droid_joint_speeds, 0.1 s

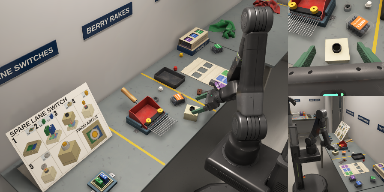R joints 47 33 125 91 47 28, 368 -93 86, 72 30 -63, 39 -92 0, 100. Torso joints 437. Base. Camera -202 979 1183, 49 -57 -66, -76 -65 0

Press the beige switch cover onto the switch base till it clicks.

[-0.05, 0.49, -0.05, 0.46, 0.03, -0.60, 0.09, 0.000, 0.000, 0.000, 0.00]
